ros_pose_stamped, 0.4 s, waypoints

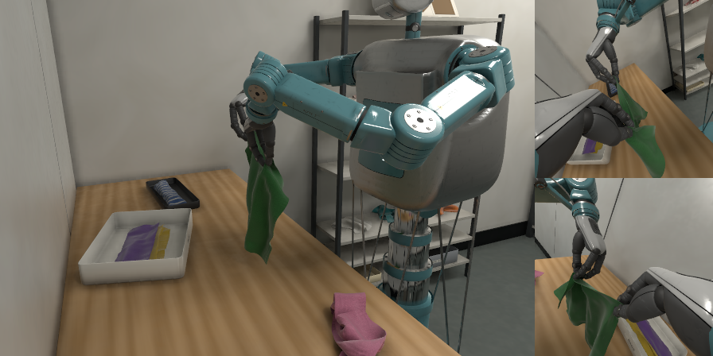R 480 -87 336, 1 32 -95, 94 33 13, 0, tips 15 41 125, 22 50 126, 4 48 125. L 486 53 303, -26 -7 -96, -14 99 -3, 0, tips 14 -43 123, 24 -53 125, 5 -55 125. Base. Camera 839 903 532, -37 -89 -29, -92 39 -2
right_pose: {position: {x: 0.4802, y: -0.0867, z: 0.3356}, orientation: {x: -0.563, y: -0.810, z: -0.139, w: 0.088}}
right_gripper: {position: 0.0000}
right_thumb: {thumb_x: 0.0151, thumb_y: 0.0409, thumb_z: 0.1249}
right_index: {index_x: 0.0220, index_y: 0.0498, index_z: 0.1255}
right_middle: {middle_x: 0.0042, middle_y: 0.0481, middle_z: 0.1246}
left_pose: {position: {x: 0.4859, y: 0.0531, z: 0.3028}, orientation: {x: 0.068, y: -0.988, z: 0.026, w: 0.133}}
left_gripper: {position: 0.0000}
left_thumb: {thumb_x: 0.0136, thumb_y: -0.0434, thumb_z: 0.1232}
left_index: {index_x: 0.0237, index_y: -0.0529, index_z: 0.1249}
left_middle: {middle_x: 0.0049, middle_y: -0.0552, middle_z: 0.1250}
base: {forward: 0.0000, left: 0.0000, turn_left: 0.000}

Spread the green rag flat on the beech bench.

right_pose: {position: {x: 0.4654, y: -0.0786, z: 0.3460}, orientation: {x: -0.542, y: -0.832, z: -0.105, w: 0.062}}
right_thumb: {thumb_x: 0.0184, thumb_y: 0.0692, thumb_z: 0.1125}
right_index: {index_x: 0.0186, index_y: 0.0304, index_z: 0.1165}
right_middle: {middle_x: 0.0048, middle_y: 0.0407, middle_z: 0.1203}
left_pose: {position: {x: 0.4770, y: 0.0515, z: 0.2887}, orientation: {x: 0.156, y: -0.961, z: 0.041, w: 0.225}}
left_thumb: {thumb_x: 0.0180, thumb_y: -0.0651, thumb_z: 0.1131}
left_index: {index_x: 0.0197, index_y: -0.0384, index_z: 0.1181}
left_middle: {middle_x: 0.0050, middle_y: -0.0460, middle_z: 0.1206}
base: {forward: 0.0001, left: 0.0002, turn_left: 0.000}
